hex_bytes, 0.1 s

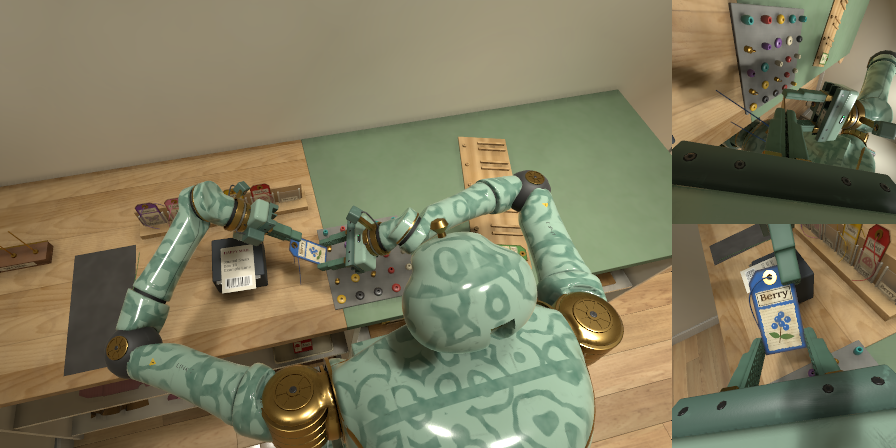R -5 834 410, -80 60 4, 5 1 100, 49. L -72 800 435, 82 57 -4, 57 -82 -2, 1. Base. Camera 964, 2 86 51, 100 -2 0

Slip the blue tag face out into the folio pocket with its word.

800800800800800800A3A800800800800800800FFF800800800
